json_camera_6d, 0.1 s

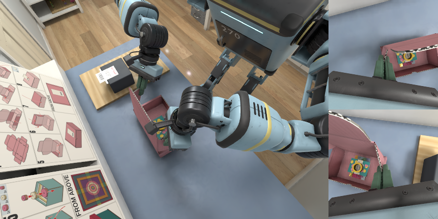R -93 -69 662, -29 79 55, -83 -49 27, 2. L 9 101 547, -28 51 81, -9 -86 51, 2. Camera 687, -6 -47 -88
{"right": {"position": [-0.093, -0.069, 0.662], "rotation": [-0.482, 0.378, -0.790, -0.828, -0.491, 0.271], "gripper": 0.002}, "left": {"position": [0.009, 0.101, 0.547], "rotation": [-0.956, -0.074, -0.285, -0.085, -0.857, 0.508], "gripper": 0.002}}

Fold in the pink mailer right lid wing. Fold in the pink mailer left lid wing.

{"right": {"position": [-0.073, -0.059, 0.662], "rotation": [-0.640, 0.165, -0.751, -0.626, -0.679, 0.384], "gripper": 0.000}, "left": {"position": [0.014, 0.090, 0.558], "rotation": [-0.863, 0.117, -0.491, -0.376, -0.797, 0.472], "gripper": 0.000}}
